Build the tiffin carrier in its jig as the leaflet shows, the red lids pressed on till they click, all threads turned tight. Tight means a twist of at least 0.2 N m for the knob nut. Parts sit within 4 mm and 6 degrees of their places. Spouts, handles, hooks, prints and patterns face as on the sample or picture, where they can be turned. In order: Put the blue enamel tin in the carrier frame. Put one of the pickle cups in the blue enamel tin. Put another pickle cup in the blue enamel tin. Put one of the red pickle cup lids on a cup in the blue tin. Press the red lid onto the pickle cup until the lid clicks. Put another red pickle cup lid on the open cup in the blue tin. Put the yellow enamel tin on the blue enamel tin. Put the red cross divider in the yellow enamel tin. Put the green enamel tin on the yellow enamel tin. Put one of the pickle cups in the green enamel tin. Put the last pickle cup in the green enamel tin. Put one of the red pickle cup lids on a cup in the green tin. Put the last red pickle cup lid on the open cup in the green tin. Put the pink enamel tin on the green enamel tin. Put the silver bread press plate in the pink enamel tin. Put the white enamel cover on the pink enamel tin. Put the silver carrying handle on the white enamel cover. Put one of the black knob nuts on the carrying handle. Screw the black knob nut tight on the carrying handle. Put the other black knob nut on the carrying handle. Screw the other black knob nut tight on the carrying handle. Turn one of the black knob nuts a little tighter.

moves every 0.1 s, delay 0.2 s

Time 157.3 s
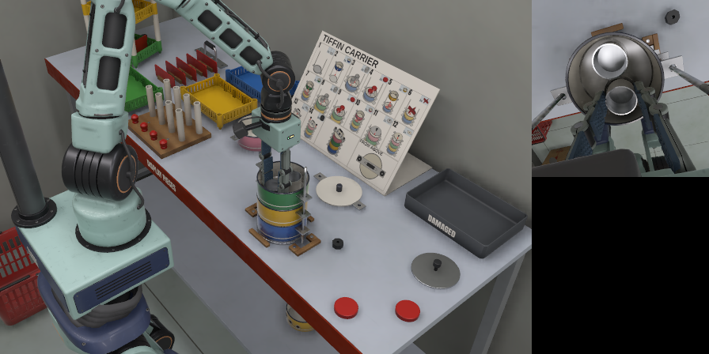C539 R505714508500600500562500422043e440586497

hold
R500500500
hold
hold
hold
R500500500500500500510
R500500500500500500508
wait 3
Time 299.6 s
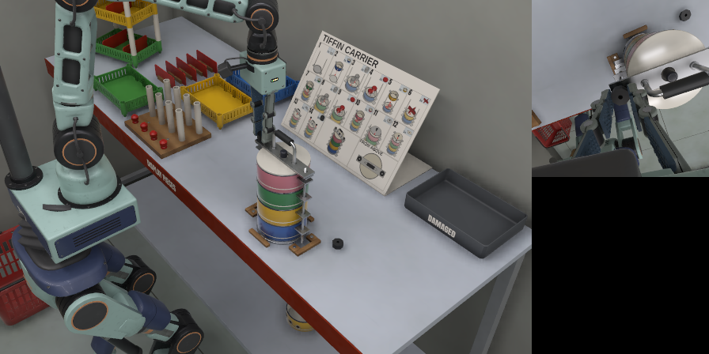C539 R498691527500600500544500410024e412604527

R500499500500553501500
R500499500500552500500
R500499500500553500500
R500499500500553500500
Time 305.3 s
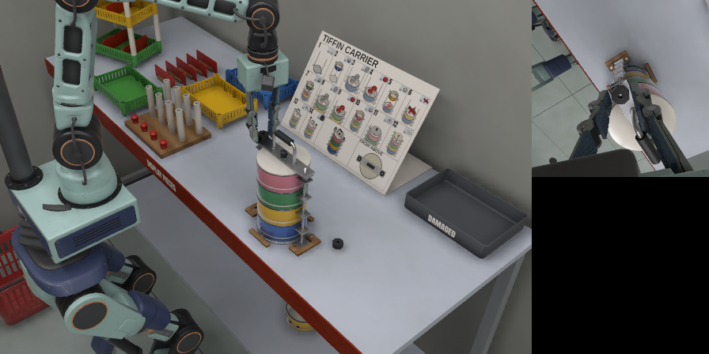C539 R498691527499600500588501548031e412604526

R500500500500480500500
hold
hold
hold
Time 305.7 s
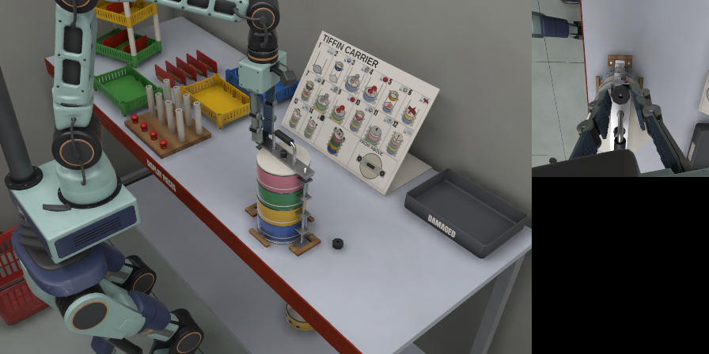C539 R498691527499600500557501582031e412604526

hold
hold
R500501500
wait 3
R500500500500500500469
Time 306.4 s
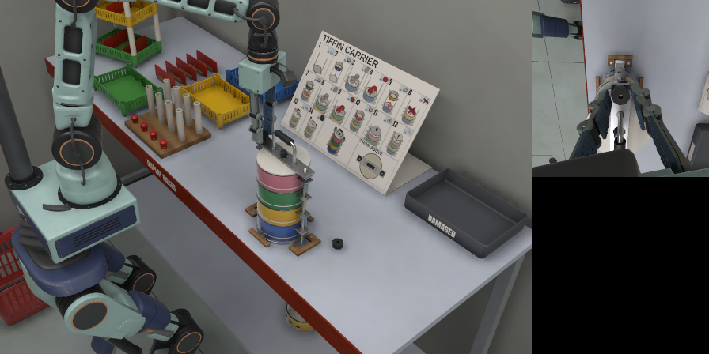C539 R498691528499600500557501582031e412604526

hold
hold
hold
hold
hold
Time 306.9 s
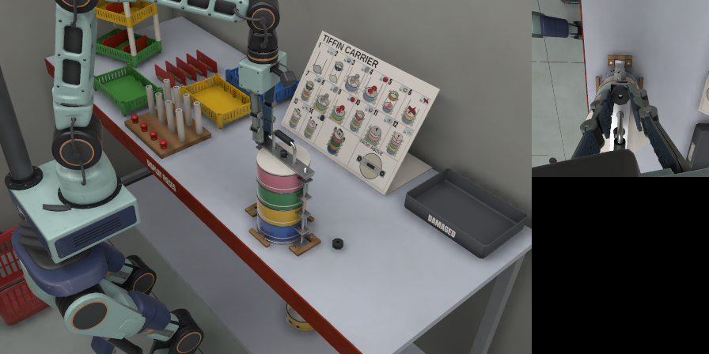C539 R498691528499600500557501582024e412604526

R500500500500512500500
R500500500500533500500
R500500500500547500500
R500500500500551500500
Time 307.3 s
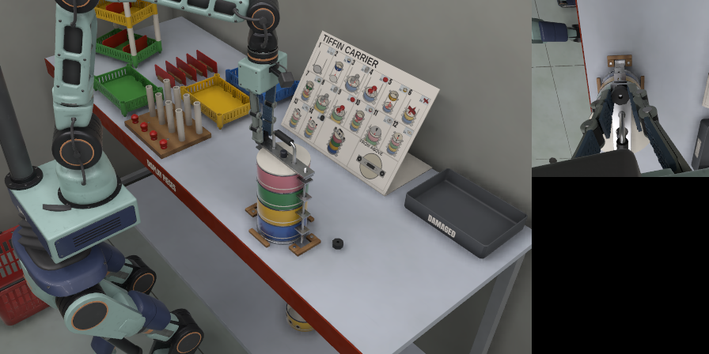C539 R498691528499600500574501567024e412604526

R500500500500552500500
R500500500500553500500
R500500500500553500500
R500500500500553500500
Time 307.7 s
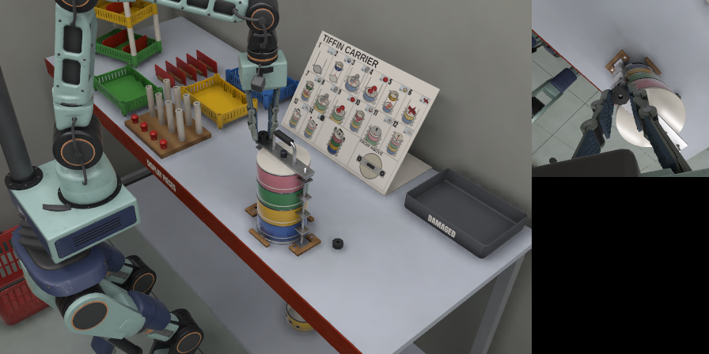C539 R498691528499600500600501506024e412604526

R500500500500552501500
R500500500500552501500
R500500500500553501500
R500500500500552501500
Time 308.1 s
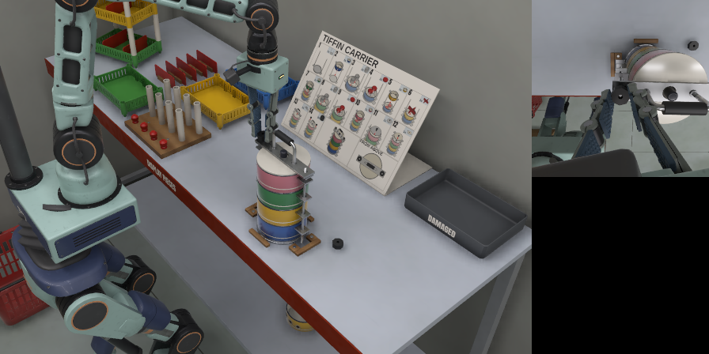C539 R498691528500600500575500434024e412604527

R500500500500552501500
R500500500500552501500
R500500500500553501500
R500500500500553501500
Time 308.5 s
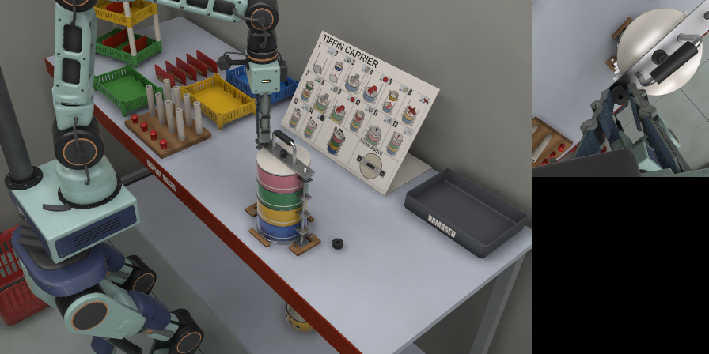C539 R498691528500600499497499400024e412604527

R500500500500552500500
R500500500500553500500
R500500500500552500500
R500500500500553500500
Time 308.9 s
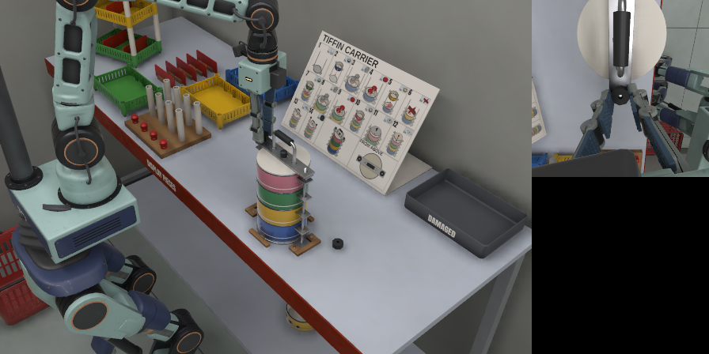C539 R498691527500600499434499425024e412604528

R500500500500552500500
R500500500500553500500
R500500500500552500500
R500500500500553500500
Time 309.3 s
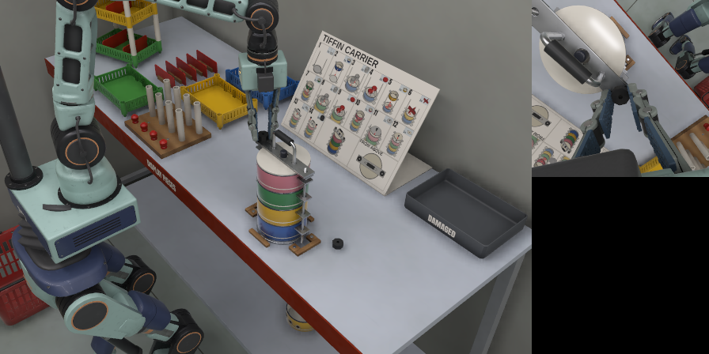C539 R498691527500600499400500503024e412604528

R500500500500553500500
R500500500500553500500
R500499500500552500500
R500499500500553500500
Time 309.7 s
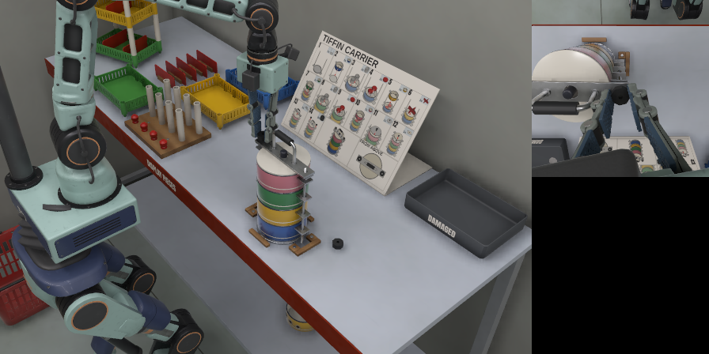C539 R498691527500600499425500566024e412604528

R500499500501541500500
R500499500501519500500
hold
hold
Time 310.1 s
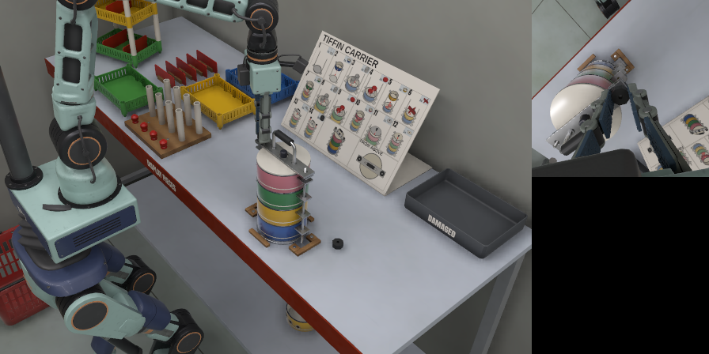C539 R498691528500600499482501598024e412604529

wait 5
R500498500500500500510
R500498500500500500507
hold
hold
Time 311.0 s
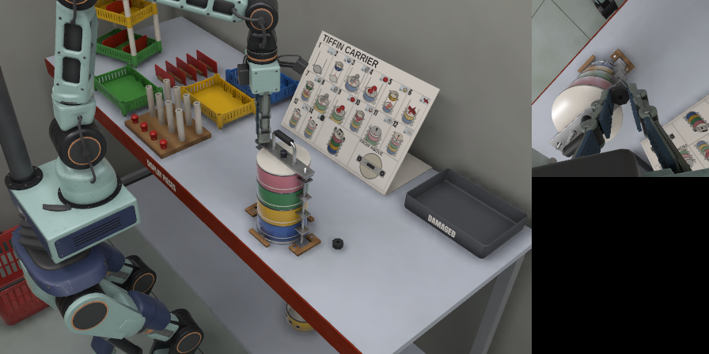C539 R498691528500600499482501598025e412604529

R500501500501489501500
R500501500501468500500
R501500500500453500500
R500500500500448500500
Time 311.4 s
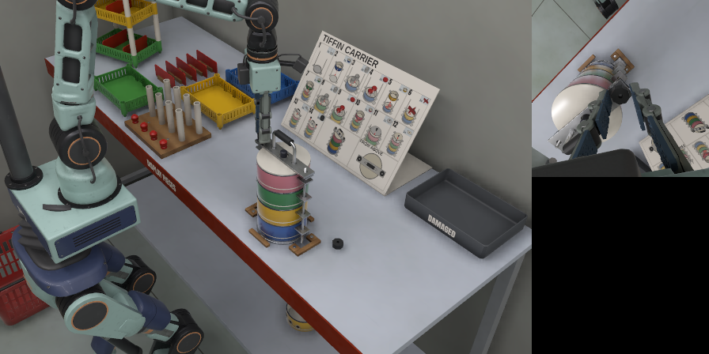C539 R498691527499600500476500597031e412604529

R500500500500448500500
R499500500500448500500
R500500500500448499500
R500500500500448500500
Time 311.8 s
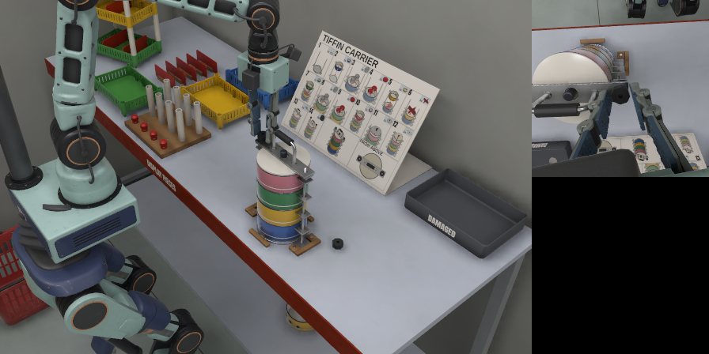C539 R498691527499600500417499556031e412604529

R500500500500447500500
R500500500500447500500
R500500500500447500500
R500500500500448500500
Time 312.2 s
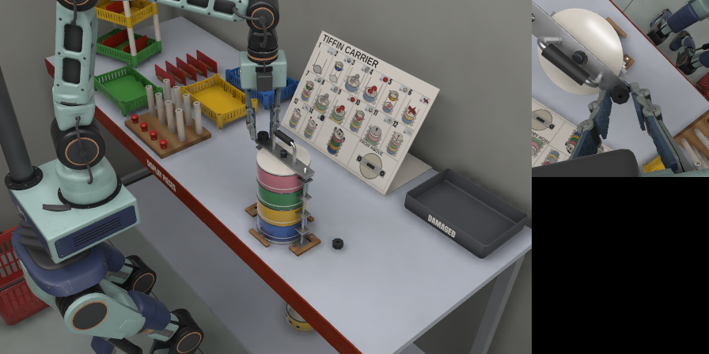C539 R498691528499600499404499471031e412604528

R500500500500448500500
R500500500501448500500
R500500500500448500500
R500500500500447500500
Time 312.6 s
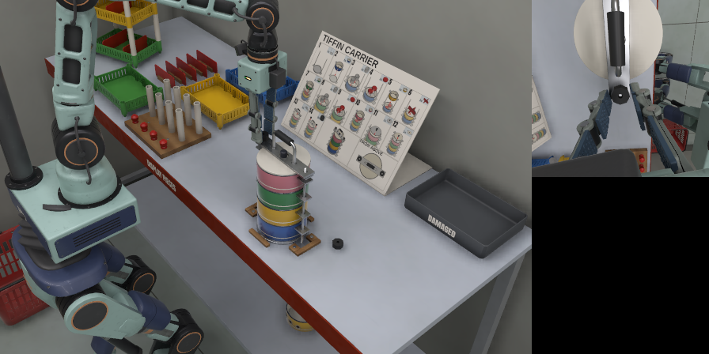C539 R498691528499600499453499412031e412604527

R500500500500447500500
R500500499500447500500
R500500500500448500500
R500500501500448500500
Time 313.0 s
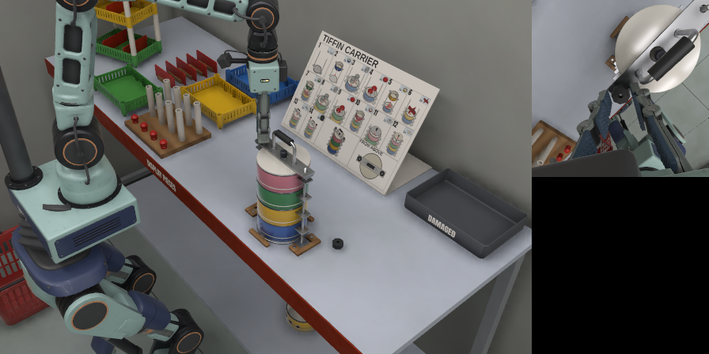C539 R498691527499600499520500402031e412604527

R500500500500460500500
R500500500500480500500
hold
hold
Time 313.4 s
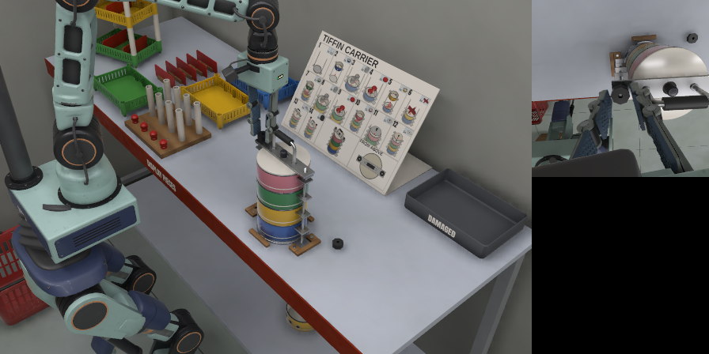C539 R498691527499600499581500442031e412604527

hold
hold
hold
R500501500
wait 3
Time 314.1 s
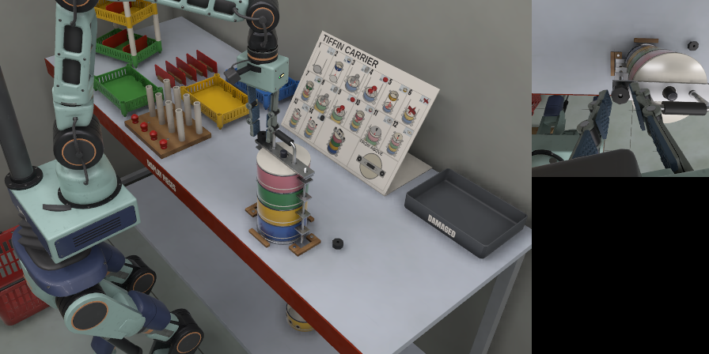C539 R498691528499600499582500443031e412604527

R500500500500500500469
hold
hold
hold
hold
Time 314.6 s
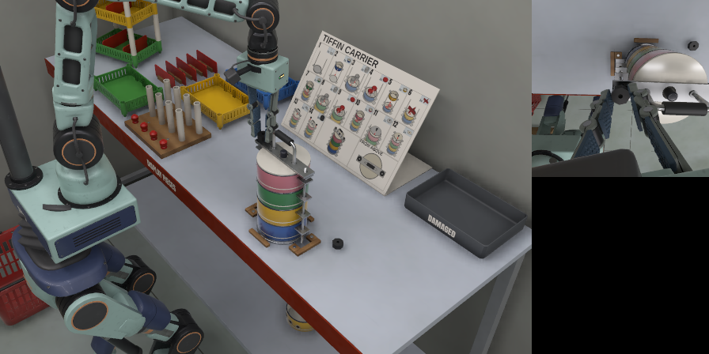C539 R498691527499600499582500443025e412604527

hold
R500500500500512500500
R500500500500533500500
R500500500500549500500
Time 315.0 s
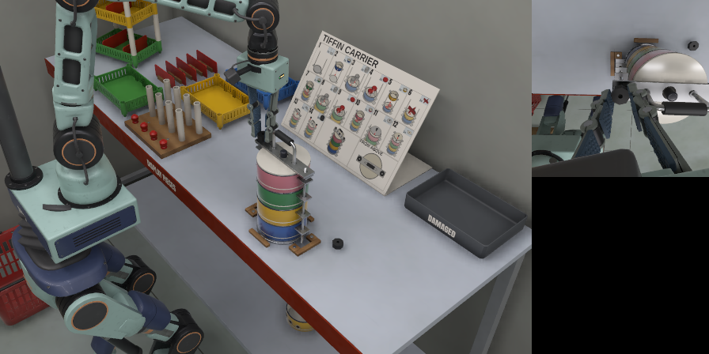C539 R498691527499600499582500443024e412604527

R500500500500554500500
R500500500500554500500
R500500500500554500500
R500500500500555500500
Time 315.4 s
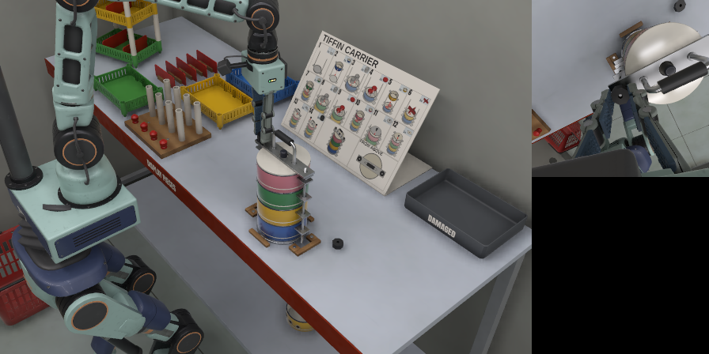C539 R498691527499600499533500405024e412604527

R500500500500555500500
R500500500500541500500
R500500500500520500500
hold
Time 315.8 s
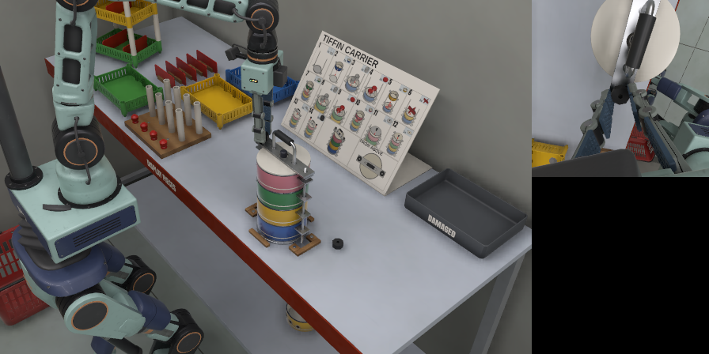C539 R498691528499600500453499411024e412604527

hold
R500500500500500500510
R500500500500500500507
hold
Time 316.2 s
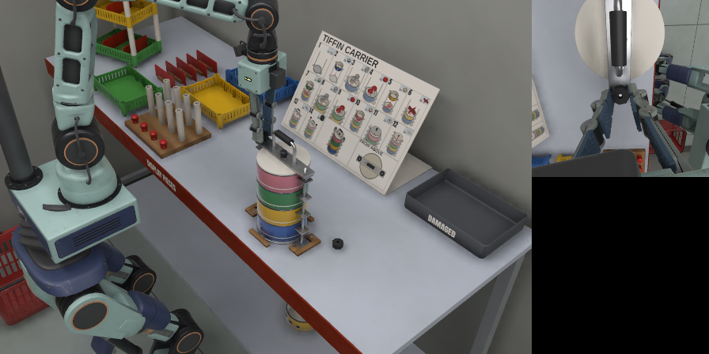C539 R498691528499600500439499421024e412604528

hold
R500498500500499500500
R500493500500497500500
R500485500500493500500
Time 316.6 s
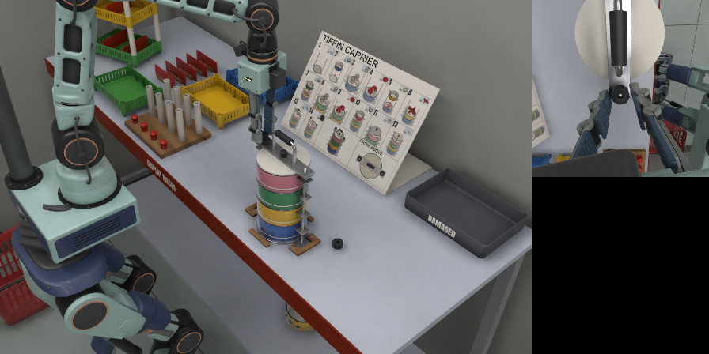C539 R498691528499600500439499421031e412604528

R500475500500488500500
R500466499500485500500
R500461499500483500500
R502462498500481500500
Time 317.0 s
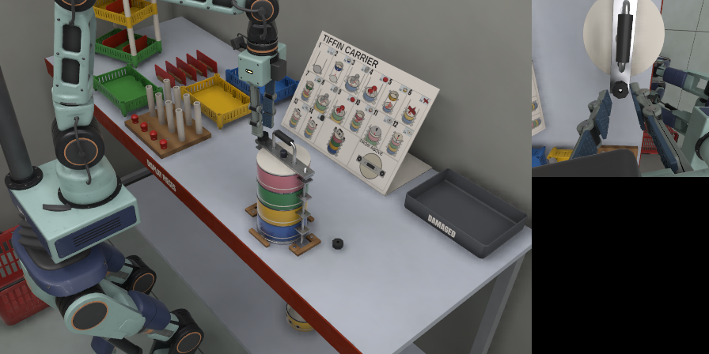C539 R498683528500600500450499414031e410604527

R512473491500480500500
R523484484500480500500
R531494478500481501500
R534499475500481500500
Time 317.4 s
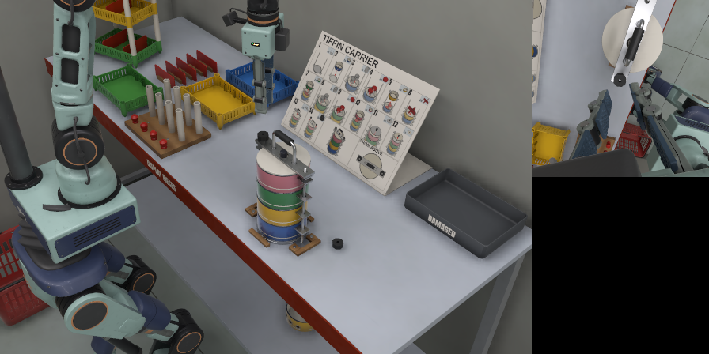C539 R500669526500600500472500404031e412604527

R535501474500481500500
R534501474499481499500
R534502475499481499500
R532502476500481499500
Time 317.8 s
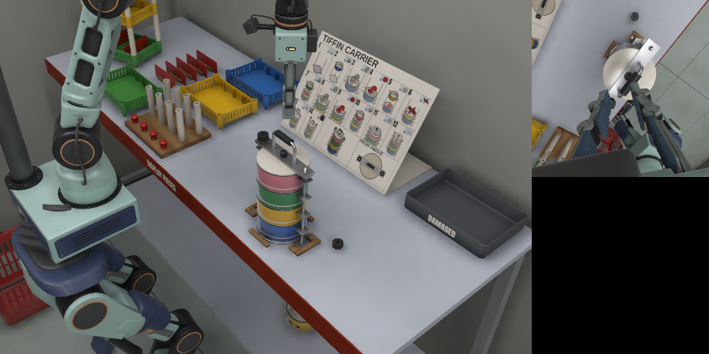C539 R514667516499600500501500400031e428609528

R530506478500481499500
R527510480500480499500
R523516484500480499500
R519521485499481499500
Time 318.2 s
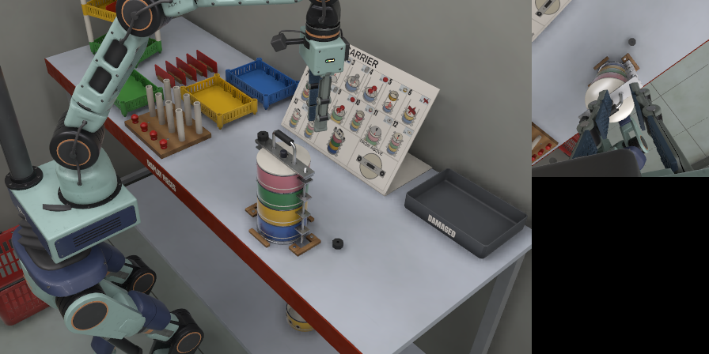C539 R528669505499600500529500404031e444617524

R515527489499481500500
R512531492500481500500
R509536494500481499500
R506540495500481499500
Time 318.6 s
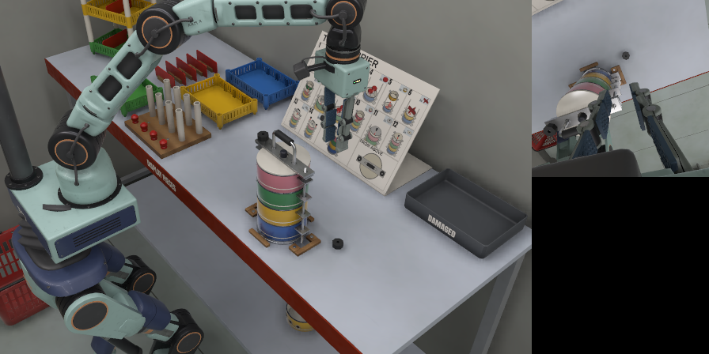C539 R536678498499600500556500417031e453624520

R505541497500481499500
R505542497499481499500
R504542496499481500500
R504541497500481500500
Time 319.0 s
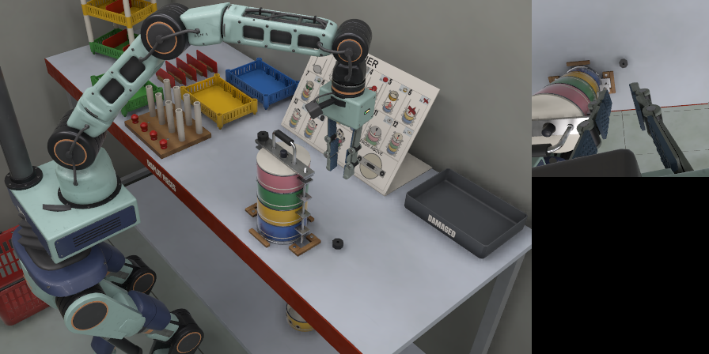C539 R539694496500600500577500437031e454625518

R503542497500481500500
R502541498500481499500
R502541499500481499500
R502540499500482499500
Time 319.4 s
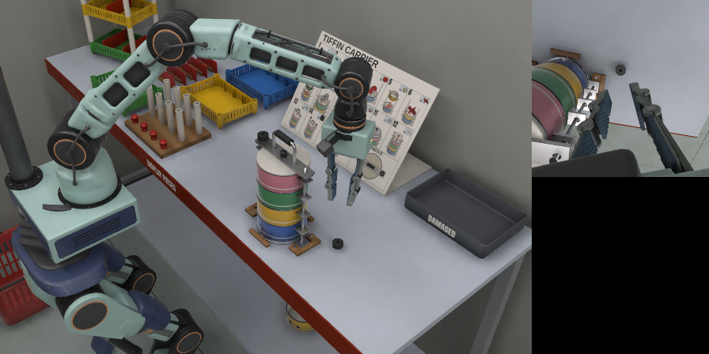C539 R541713495499600500592501462031e457628516

R501539500500483500500
R501535500500484500500
R501525499500488499500
R500515500500493499500
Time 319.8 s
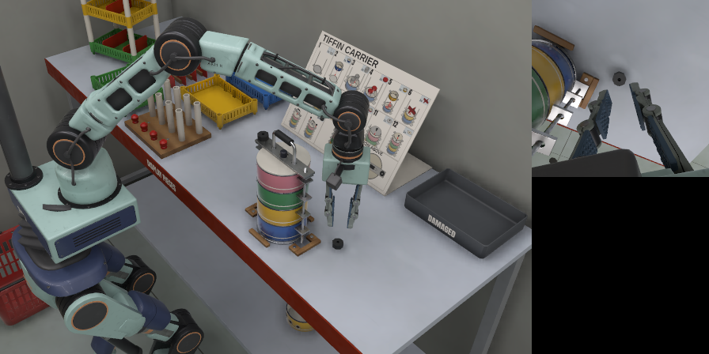C539 R541731495500600500599500488031e460632514

R499506500
hold
R500500500500500500500
hold
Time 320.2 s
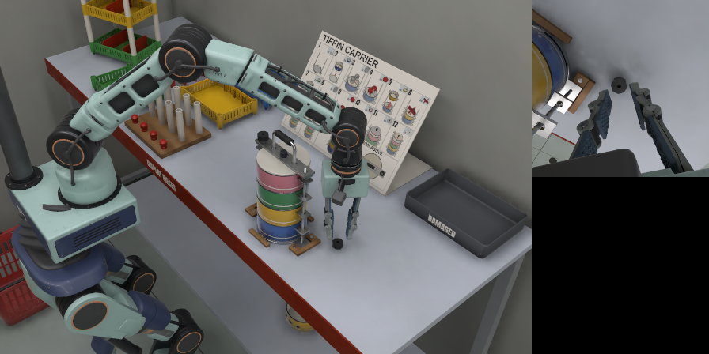C539 R541738495500600500600500501031e462634513

R500501500500500500507
R500508502
R500516504
R500520504
R500517502
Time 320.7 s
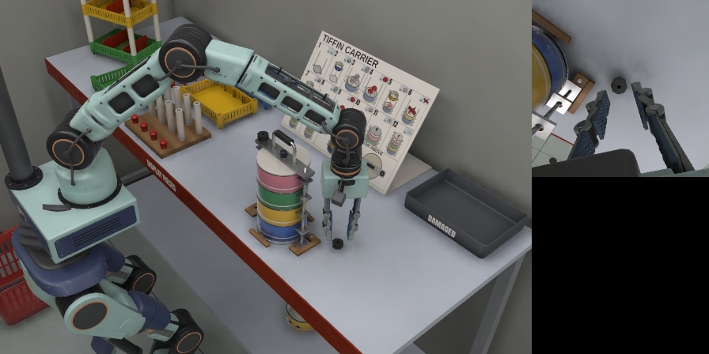C539 R541739495500600500600500501038e462634513

R500510500
hold
hold
hold
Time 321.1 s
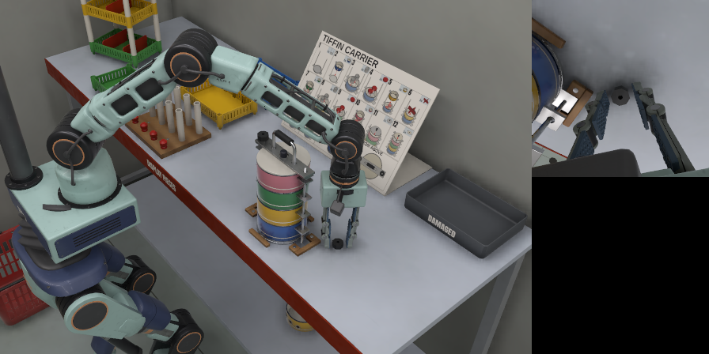C539 R541746496500600500600500501038e464637513

R500500500500500500462
hold
hold
hold
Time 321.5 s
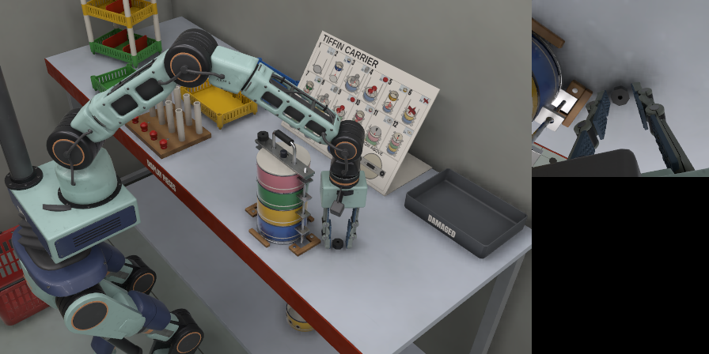C539 R541746496500600500600500501027e464637513

hold
hold
hold
hold
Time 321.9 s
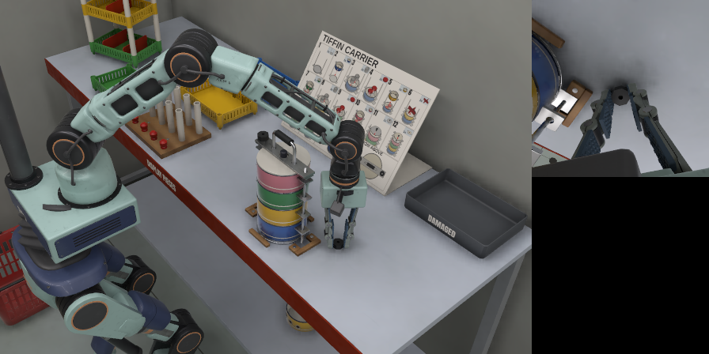C539 R541746496500600500600500501024e464637513

R500491500500502500500
R500481500500506500500
R500468500500510500500
R500458500500513501500
R499451500500515501500
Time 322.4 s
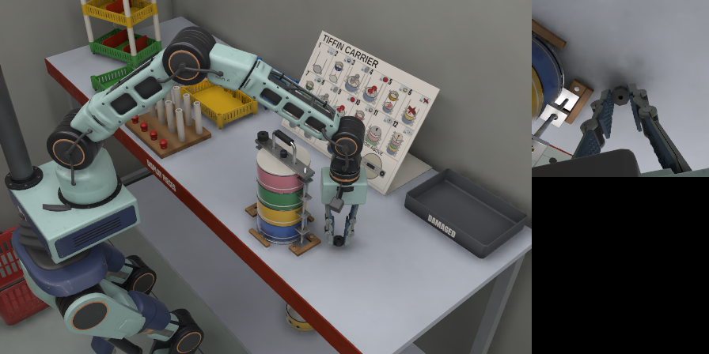C539 R541743496500600500600500497024e463635513

R499449500500516500500
R499449500500516500500
R500448501500516501500
R500449501500516501500
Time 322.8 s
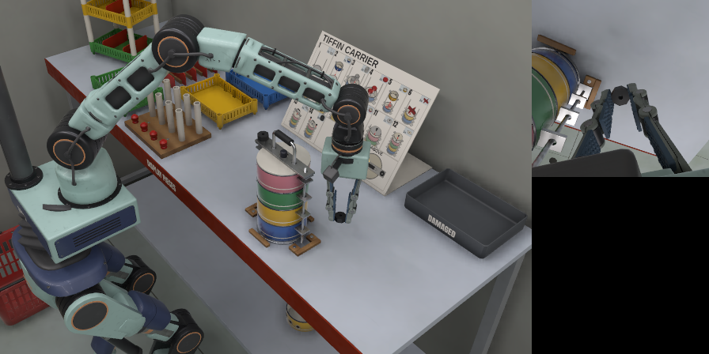C539 R541723496500600500597500475024e458629515

R500449500500516500500
R497449503501516500500
R495451507501516501500
R491457514500516501500
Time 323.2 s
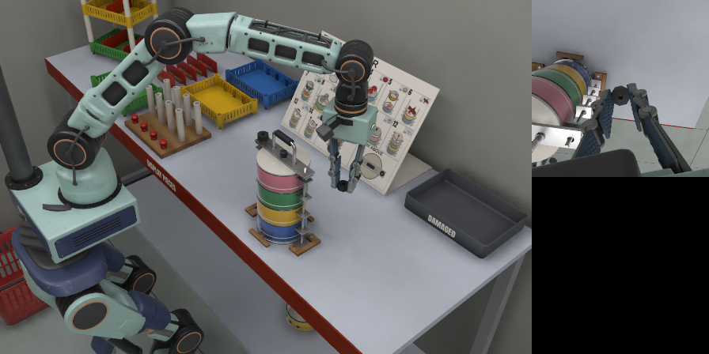C539 R541700496500600500588499452024e455627517

R488467520500515500500
R488480520500511500500
R490492515500507501500
R495500508
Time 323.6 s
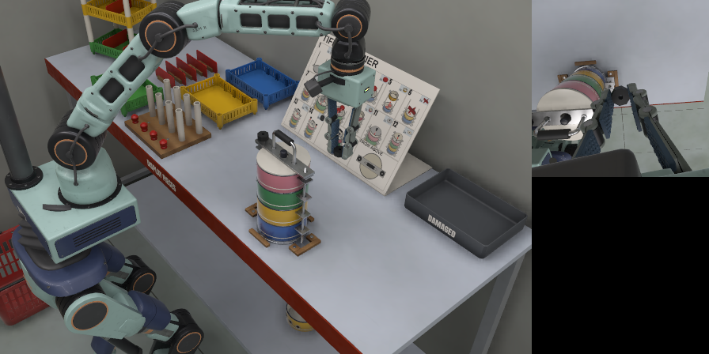C539 R538681501500600500574500433024e452624519

hold
R500500500
hold
R499500499
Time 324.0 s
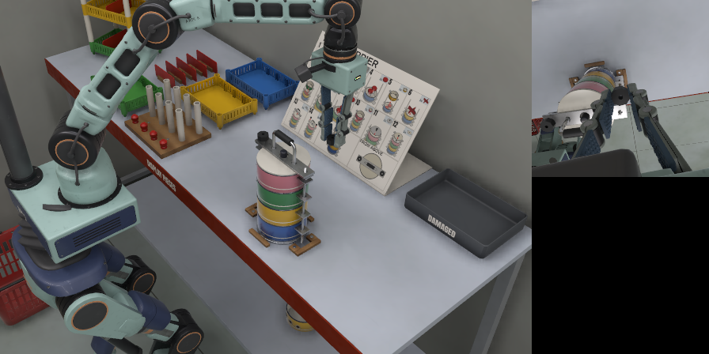C539 R535679506500600500569500428024e449621522

R494501497
R488502493e487490503
R479504489e479485503
R473507486
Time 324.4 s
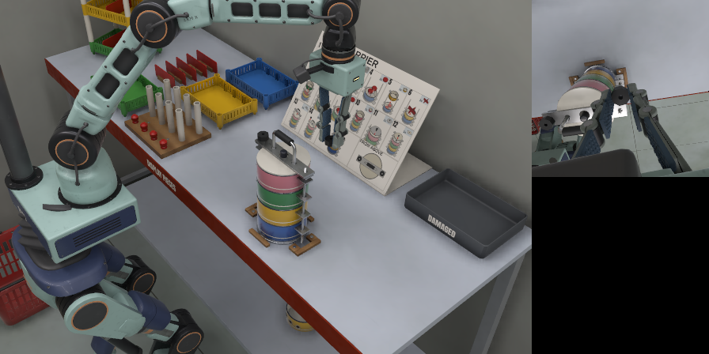C539 R534679505500600500570500428024e448621522

R474511486
R480514489
R489515495
R496513498
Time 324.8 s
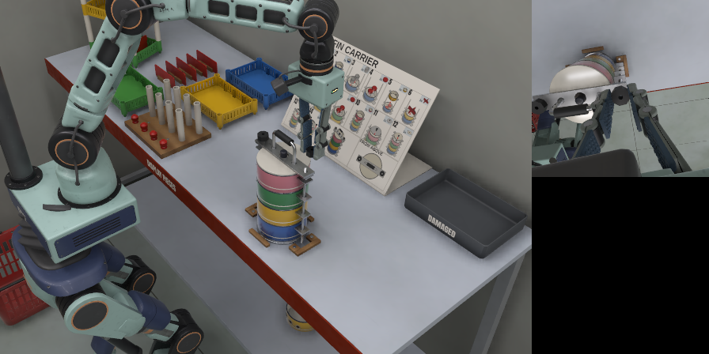C539 R523683499500600500570500428024e438614522

R500508500
hold
R500500500
hold
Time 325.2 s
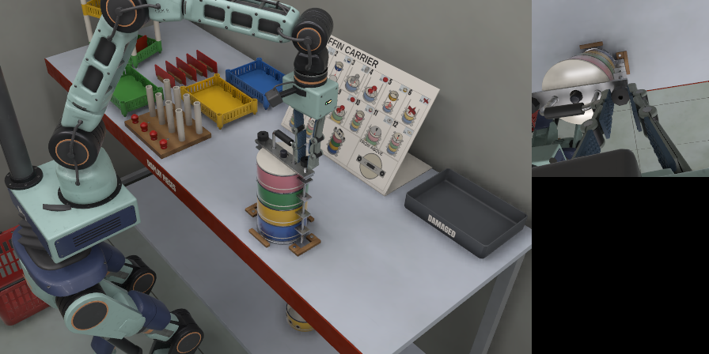C539 R521688498499600500570500428024e436613522

hold
R500502500
R500504500
R501505500
R501505500
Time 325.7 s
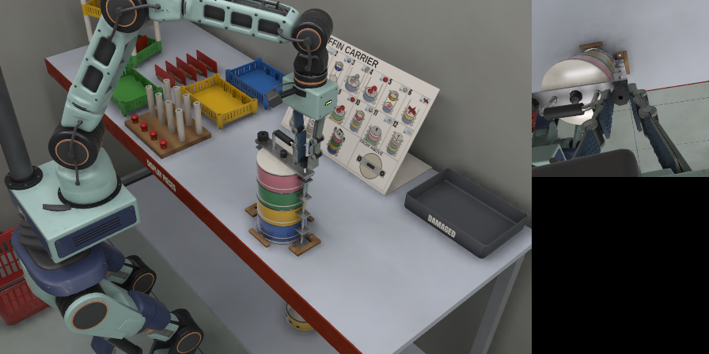C539 R521689498500600500570500428024e436613522

R501507500
R501500500
hold
hold
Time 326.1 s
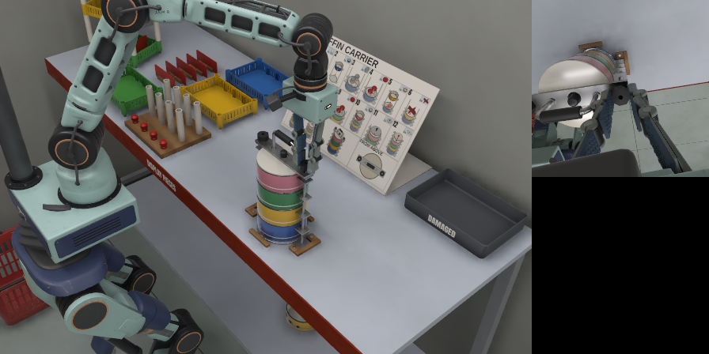C539 R521690498499600500570500428024e437613522

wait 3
R500501500
R500502500
R500503500
R500503500
